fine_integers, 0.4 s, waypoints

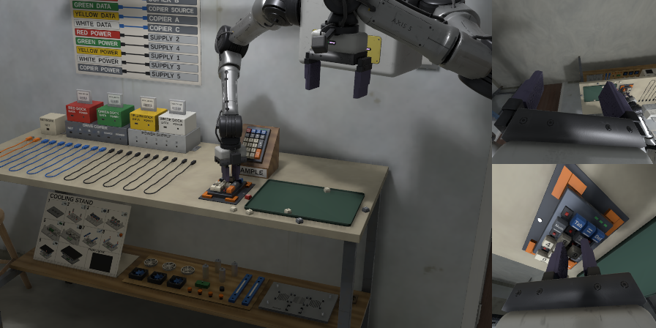R 79 -402 57, 0 0 -100, -90 44 0, 25. L 523 225 537, 0 0 -100, 0 -100 0, 94. Base. Camera 1516 783 800, -74 -58 -35, -62 79 1
7883,-40243,5660,-16591,26677,48,2471,52342,22539,53735,31412,0,-2,9400,0,0,0

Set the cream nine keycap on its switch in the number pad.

7882,-40460,5561,-16364,26812,29,2200,52348,22546,53758,31420,-2,0,9400,-4,3,-3
